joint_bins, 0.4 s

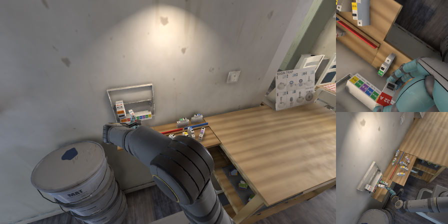R joints -50 16 -18 104 126 -43 84, 546 141 1061, 95 -31 -8, -11 -7 -99, 40, tips 13 13 104, 18 66 105, 3 66 105. Torso joints 542. Base. Head -17 38. Camera 22 134 1526, 75 -23 -62, -29 -96 0

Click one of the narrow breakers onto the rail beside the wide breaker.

131 157 133 82 147 99 134 81 128 128 128 128 128 128 128 128 128 128 128 128 128 128 128
